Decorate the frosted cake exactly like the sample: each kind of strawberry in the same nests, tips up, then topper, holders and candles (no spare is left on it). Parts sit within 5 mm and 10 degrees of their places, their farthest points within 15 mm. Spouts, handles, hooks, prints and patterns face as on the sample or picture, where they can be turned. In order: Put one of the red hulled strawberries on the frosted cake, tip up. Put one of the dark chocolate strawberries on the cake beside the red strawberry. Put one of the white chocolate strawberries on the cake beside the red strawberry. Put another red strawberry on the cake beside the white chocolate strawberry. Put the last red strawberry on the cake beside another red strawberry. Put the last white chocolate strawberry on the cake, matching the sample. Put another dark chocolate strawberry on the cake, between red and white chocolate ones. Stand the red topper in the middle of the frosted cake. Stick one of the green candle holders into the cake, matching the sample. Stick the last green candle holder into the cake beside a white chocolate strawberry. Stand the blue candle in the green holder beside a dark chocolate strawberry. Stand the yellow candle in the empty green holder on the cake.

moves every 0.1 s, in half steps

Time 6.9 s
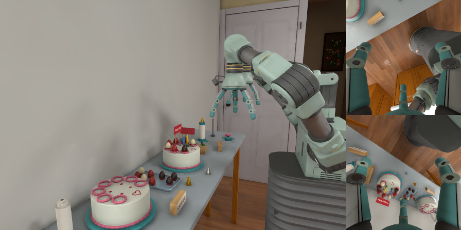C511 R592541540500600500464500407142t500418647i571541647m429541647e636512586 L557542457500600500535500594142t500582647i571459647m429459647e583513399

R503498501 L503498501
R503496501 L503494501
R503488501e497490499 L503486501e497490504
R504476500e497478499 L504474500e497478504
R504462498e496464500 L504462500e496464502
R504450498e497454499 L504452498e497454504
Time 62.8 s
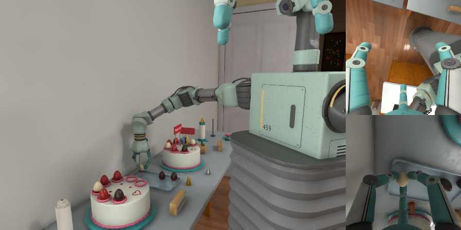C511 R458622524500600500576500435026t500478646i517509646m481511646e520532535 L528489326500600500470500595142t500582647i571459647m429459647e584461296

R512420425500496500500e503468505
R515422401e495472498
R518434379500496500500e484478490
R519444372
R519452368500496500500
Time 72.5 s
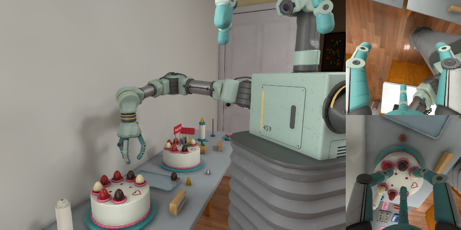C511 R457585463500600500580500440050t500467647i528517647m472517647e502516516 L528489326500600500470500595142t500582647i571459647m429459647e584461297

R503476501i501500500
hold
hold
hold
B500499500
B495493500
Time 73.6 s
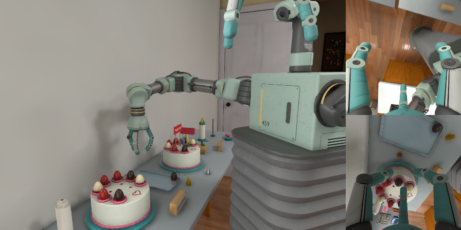C511 R464584485500600500580500440051t500467647i529517647m471517647e509515535 L536489348500600500470500595142t500582647i571459647m429459647e591461315

B468457500
R496498487 B475466500
B486479500
hold
hold
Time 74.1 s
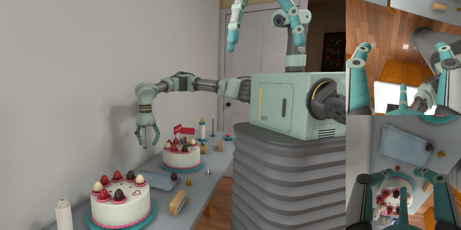C511 R468584499500600500580500440051t500467647i529517647m471517647e513515551 L540489362500600500470500595142t500582647i571459647m429459647e596462332

hold
hold
hold
hold
hold
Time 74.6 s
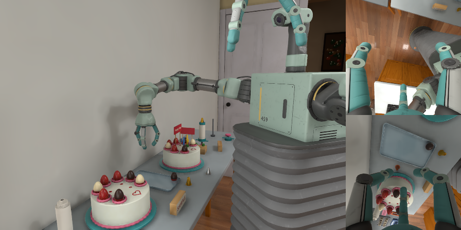C511 R469584498500600500580500440051t500467647i529517647m471517647e514515551 L540489362500600500470500595142t500582647i571459647m429459647e596461332

hold
hold
hold
hold
hold
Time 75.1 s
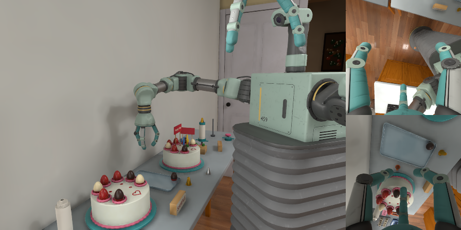C511 R468584497500600500580500440051t500467647i529517647m471517647e514515551 L539490361500600500470500595142t500582647i571459647m429459647e596461332

R508486507t500502500i498499500m502499500
R512478519t500505499i495497499m505497499
R523466542500502500500t500502499i498499499m502498499
R536462567500504500500i499500500m500499500
R547460590500506500500
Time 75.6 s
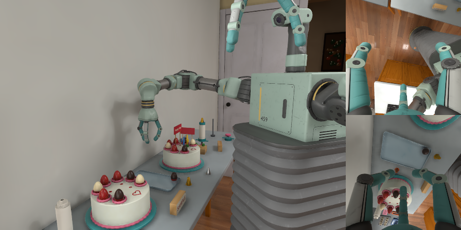C511 R472578506500600500579500439045t500469646i526515646m474515646e518513556 L540490361500600500470500595142t500582647i571459647m429459647e596461332

R555464607500506500500t500500501
R559470614500506500500
R561474617502506499500
R560476616502506499500
R560478616502506499500
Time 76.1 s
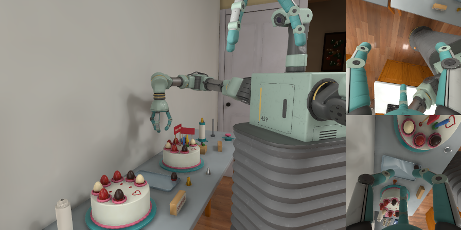C511 R484573531500600500576500435045t500469647i527516646m473515646e538516574 L540489362500600500470500595142t500582647i571459647m429459647e596461332

R560482616500506500500
R560484616500506500500
R560486616502506499500
R561486615502506499500
R560488616502506499500
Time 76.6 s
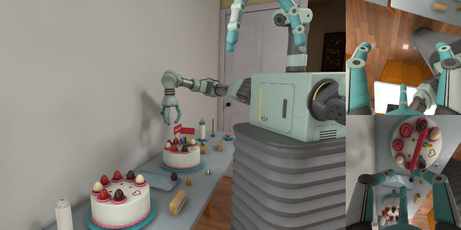C511 R497570557500600499573500432045t500469647i527516646m473515646e558527584 L540489361500600500470500595142t500582647i571459647m429459647e596461332

R561492617502506499500
R561496617502506499500e572516515
R562498616e579498515
R561502615502504499500e575482512
R560504616502506499500e567474509
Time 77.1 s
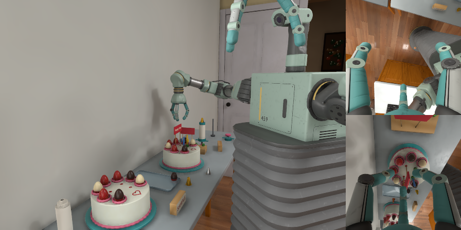C511 R510570583500600499570499429045t500469647i527516646m473515646e576530588 L540489361500600500470500595142t500582647i571459647m429459647e596461332

R560510616e561478506
R560516616503506501500
R558528612503506501500
R553540603500506500500
R541552578500506500500
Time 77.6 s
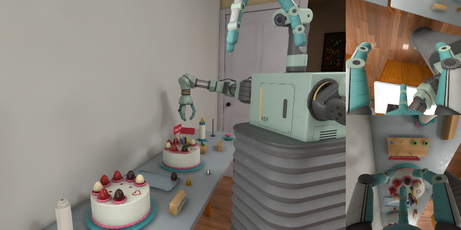C511 R522576608500600499567499426045t500469647i527516646m473515646e588528588 L540489361500600500470500595142t500582647i571459647m429459647e596461332

R530554552
R514544524e504526498
R508530507
R502514499
hold
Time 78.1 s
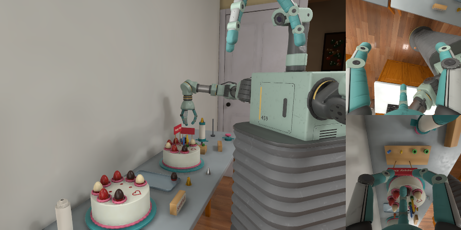C511 R524585613500600500566500425045t500469647i527516646m473515646e590532588 L539489361500600500470500595142t500582647i571459647m429459647e596461331

hold
R504496498 L504498498
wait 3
R502504499t500505499i497498500m503499500
R502514499t500506499i496498500m504498500
R502530499t500506500i496498500m504498500
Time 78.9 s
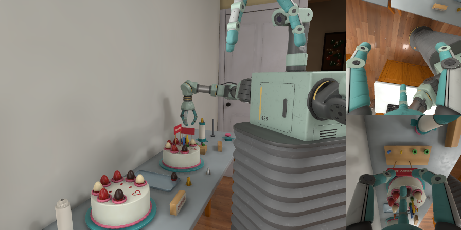C511 R524586613500600500566500425040t500473646i525514646m475514646e590533588 L539490361500600500470500595142t500582647i571459647m429459647e596461331

R502538499t500504500i496498500m504498500
R502542499t500504500i496497500m504498500
R502538499t500505500i496497500m504498500
R504528498i496497500m504498500
R504516498t500504500i496498500m504498500
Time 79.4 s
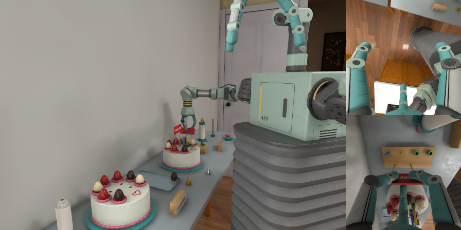C511 R524595613500600500566500425027t500480646i519511646m480511646e590536588 L539490361500600500470500595142t500582647i571459647m429459647e596461331

R503506496t500505500i496498500m504498500
Ri496498500m504498500
Rt500505500i496498500m504498500
Rt500505500i496498500m504497500
Rt500505500i496497500m504497500
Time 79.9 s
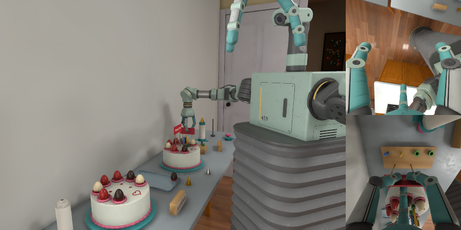C511 R524596613500600500566500425014t500487646i514508647m486508647e590536587 L539490361500600500470500595142t500582647i571459647m429459647e596461331

Rt500505500i496497500m504497500
Rt500505500i496497500m504498500
Rt500499500i495498500m501500500
Rt500499500i495498500
Ri495497499m500500499
